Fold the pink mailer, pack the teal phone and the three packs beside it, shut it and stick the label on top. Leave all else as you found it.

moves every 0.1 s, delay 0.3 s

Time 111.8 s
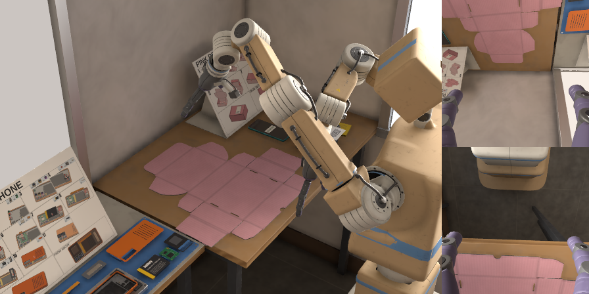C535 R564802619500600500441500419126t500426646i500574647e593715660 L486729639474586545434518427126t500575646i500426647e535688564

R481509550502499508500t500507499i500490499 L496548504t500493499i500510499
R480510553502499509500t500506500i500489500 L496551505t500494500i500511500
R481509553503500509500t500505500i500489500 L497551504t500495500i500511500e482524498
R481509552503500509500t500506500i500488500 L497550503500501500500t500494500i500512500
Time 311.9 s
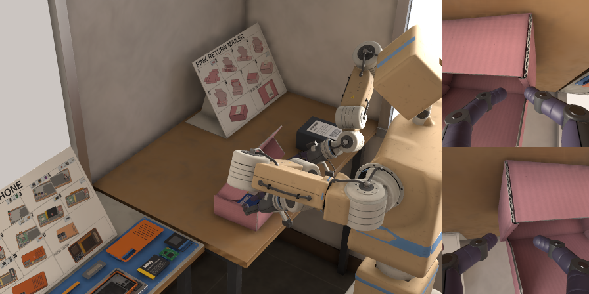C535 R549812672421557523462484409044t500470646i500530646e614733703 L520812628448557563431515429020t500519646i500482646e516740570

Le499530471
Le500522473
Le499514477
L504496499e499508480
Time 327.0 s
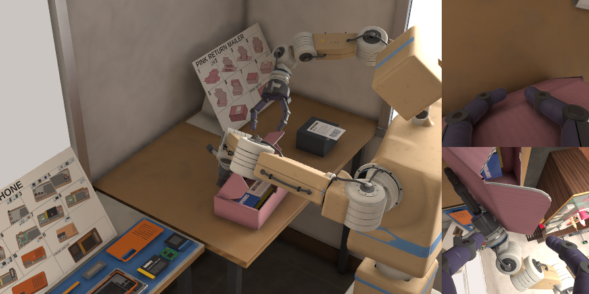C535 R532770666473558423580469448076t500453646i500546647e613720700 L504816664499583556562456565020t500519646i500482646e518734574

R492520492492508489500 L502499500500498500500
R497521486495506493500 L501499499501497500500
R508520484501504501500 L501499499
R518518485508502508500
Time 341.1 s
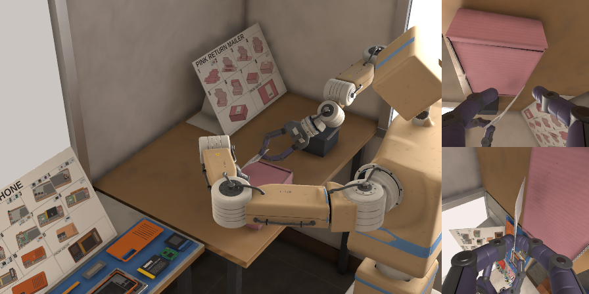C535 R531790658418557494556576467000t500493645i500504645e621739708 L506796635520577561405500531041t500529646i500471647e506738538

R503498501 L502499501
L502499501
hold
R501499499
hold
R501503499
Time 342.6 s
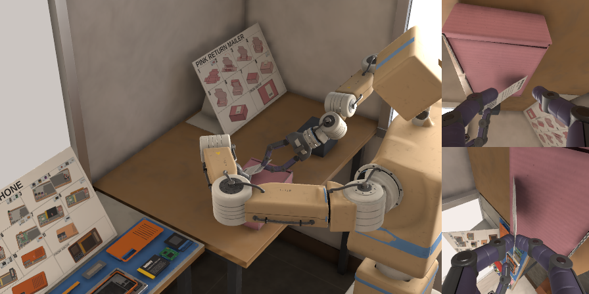C535 R534800656418557495555576467000t500493645i500504645e622746708 L509798639522576561406500535041t500529646i500471647e506740542

R504512498 L519516525
R502505499 L515516517
L509515510501500500500
L504514504
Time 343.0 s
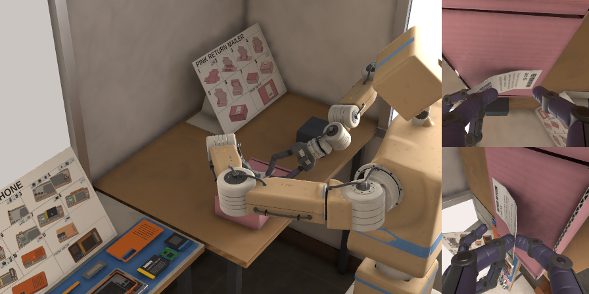C535 R537808655418557495555576467000t500493645i500504645e624752708 L518805652528575560409500542041t500529646i500471647e510744556

L501509500
L501506497t500501500
Lt500502500
R501497499
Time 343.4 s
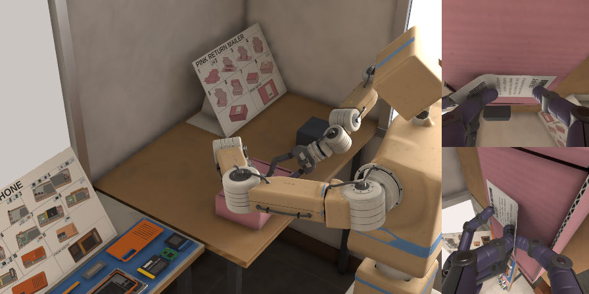C535 R537810655418557495555576467000t500493645i500505646e624754708 L522812658529574561410500543041t500528646i500471647e513748562

Lt500502500
Rt500505498i500491496
Rt500499500i500499500 Lt500503501
Rt500498500i500502500
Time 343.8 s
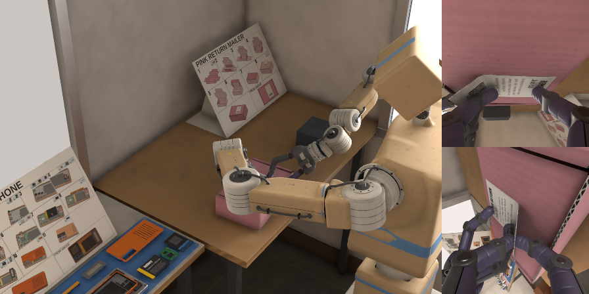C535 R537810655418557494555576467000t500493645i500505646e624754708 L522812658529573561410500543041t500528645i500471647e512749561

Rt500496500i500504500
Rt500493500i500508499
Ri500508500
Rt500496501i500508500 Lt500504502
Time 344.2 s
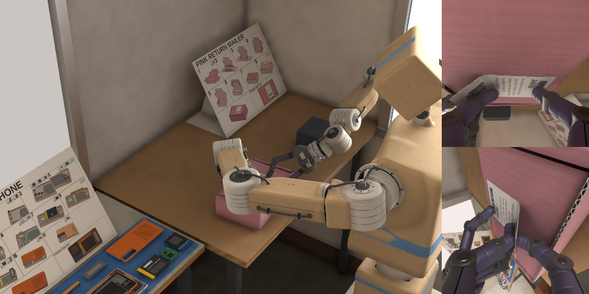C535 R537810655418557494555576467000t500492645i500507647e624754708 L522812658529574561410499543040t500528645i500472647e512749561

Ri500506500
hold
hold
Lt500505502
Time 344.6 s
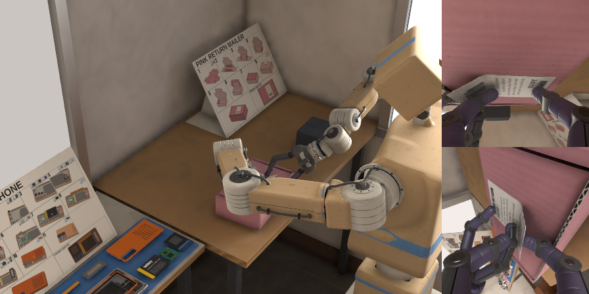C535 R537809655418557495555577467014t500485646i500515646e624754708 L522812658528574562410499543040t500528646i500471647e512749561

R502499498
R502498498 Lt500506502
L501505498498500499500t500506501
R504498497i500502501
R507498496 Lt500507501
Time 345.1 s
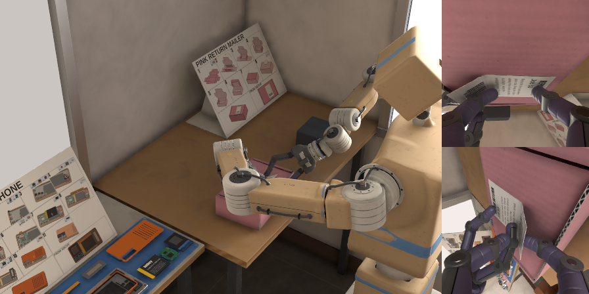C535 R537809655418557495555577467014t500485646i500516646e624754708 L522812658528573562410498543040t500528646i500471647e512749561

R509498494i500501500
R511498492i500499499
R514498491 Lt500508502
R515498491i500498498 Lt500509502i500501500
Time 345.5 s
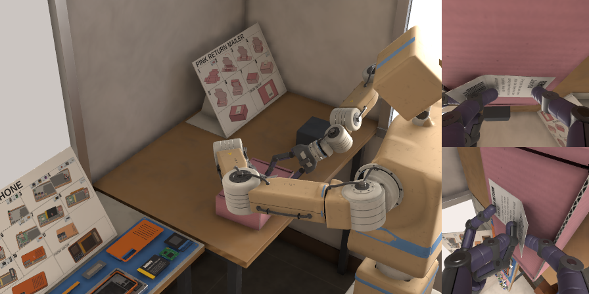C535 R538809654418557495555577467016t500485646i500518648e624753708 L522812658528574562410499543040t500528646i500471647e512749561

R515498490i500497498
R515498491i500497498 Lt500510502i500502499
R510499495i500499500 Li500501500
Lt500509502
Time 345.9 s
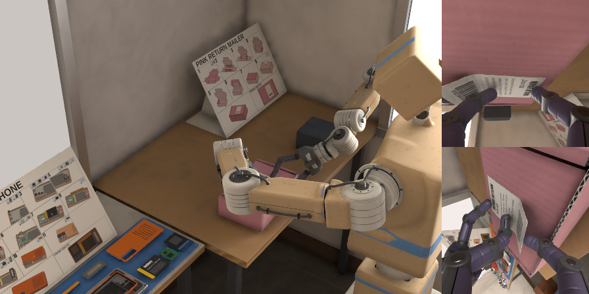C535 R542808651418557494555577467015t500485646i500517647e625754708 L522812658528574561410499543041t500528646i500470647e512749561

hold
hold
Lt500510502
hold
hold
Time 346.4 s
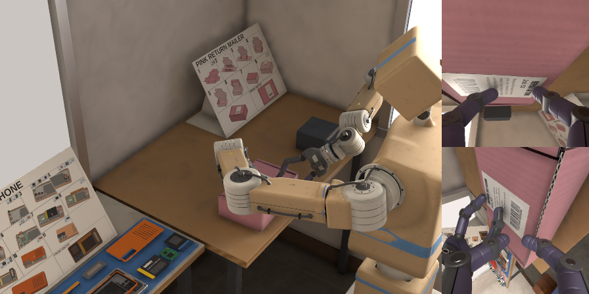C535 R546808649418557494555576467014t500485646i500515647e626755708 L522812658528574562410499543041t500529646i500471647e513749561

R499499499
hold
Lt500511502
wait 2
R511495506500501500500 L503499497498500499500
R521491515 L508493496498501499500
R523490527e535487519 L516493497t500507501
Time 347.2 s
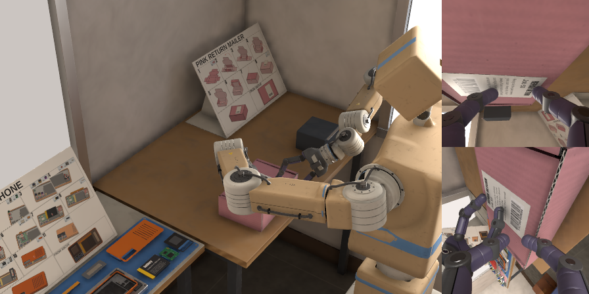C535 R545808649418557494555576467014t500485646i500515647e625755708 L522812658528574562410499543041t500529646i500471647e513749561

R523491537500500500500 L521496497t500496500
R524492542 L516504497t500492499
R522492542500501500500 L509508497t500491499
R520493540 L508500496t500494499
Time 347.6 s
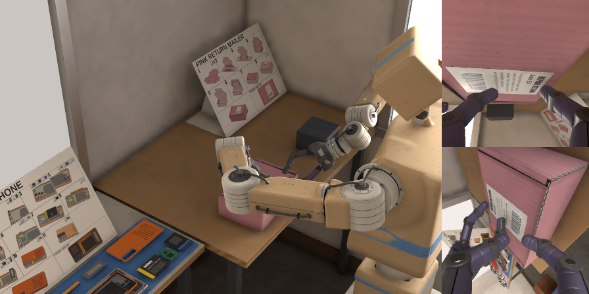C535 R552806656418557495555576466014t500485646i500515647e635752713 L525811657529574560410500544051t500539648i500471647e512748561

R518494535500501499500 L512495493t500495499e498495498
R514495527 L511499495t500496499e499497499
R509497517 L506504496t500499500e501504500
R504498509 L502495496
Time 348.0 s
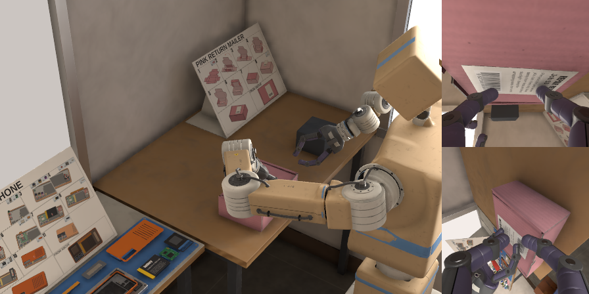C535 R561803675418557496555576466014t500485646i500515647e658747719 L530812656529574560410499544044t500532647i500471647e512750560

L499482492
R500499499 L492479477501500499500
L486483459501500498500
L482486450502501497500
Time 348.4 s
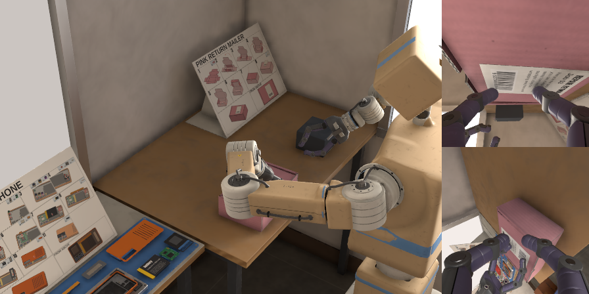C535 R566802684418558496555576465014t500485646i500515647e668744719 L534811655529574560410500544041t500529646i500471647e511749558

L481487447502501497500
L481488449502501497500
L481489449501501497500
L482489450501500497500
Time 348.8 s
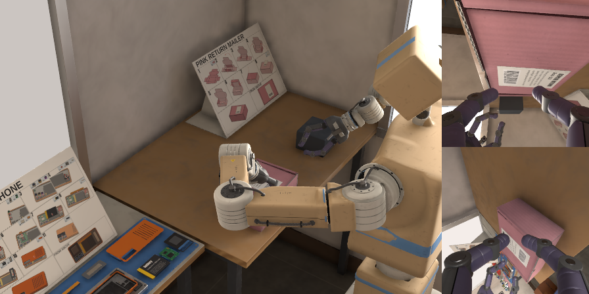C535 R566802684418558496555576465014t500485646i500515647e668744719 L528804640531573561410501544041t500529646i500471647e507747542

L484489454501500497500
L488491465501501498500
L491494476501501499500
R501499500 L496497488
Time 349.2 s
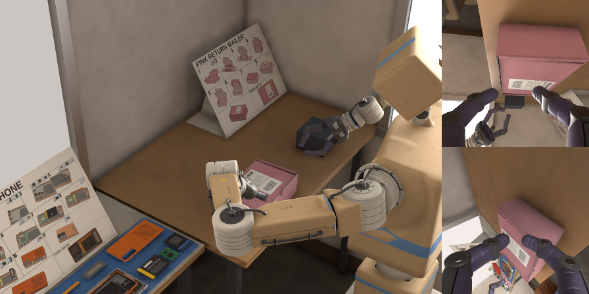C535 R566802684418558496555576465014t500485646i500515647e668744719 L520799621533570563410503544041t500529646i500471647e507744519

hold
hold
hold
hold
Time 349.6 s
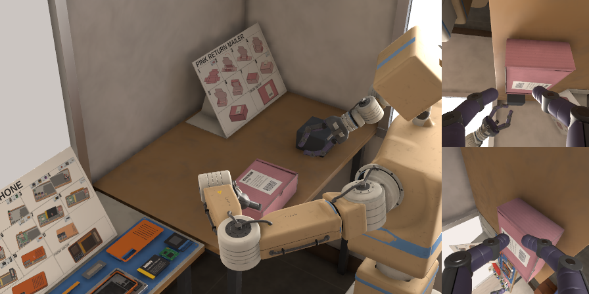C535 R566802684419558496555576465014t500485646i500515647e668744719 L515797607535568564410504544041t500529646i500471647e509743510

hold
L500499499
R502499499 Le499497502
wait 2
R501499500
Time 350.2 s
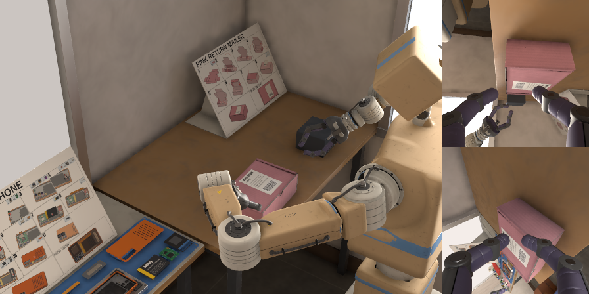C535 R566802684419558496555576465014t500485646i500515647e668744719 L515797607535568564411505545041t500529646i500471647e509743510

hold
hold
hold
hold
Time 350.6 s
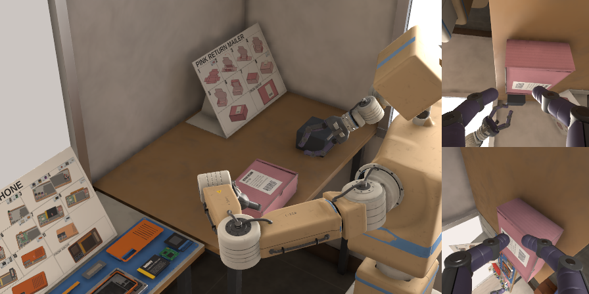C535 R566802684419558496555576465014t500485646i500515647e668744719 L515797607535568564411505545041t500529646i500471647e509742510

hold
hold
hold
hold
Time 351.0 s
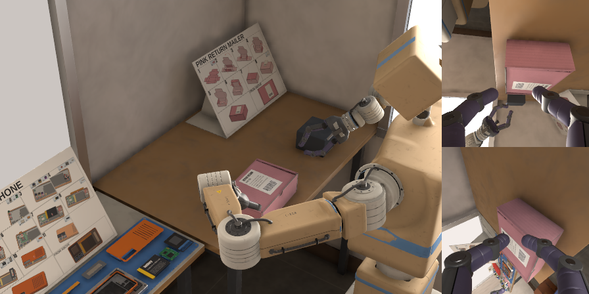C535 R566802684419558496555576465014t500485646i500515647e668744719 L515797607535568564411505544041t500529646i500471647e509742510

done
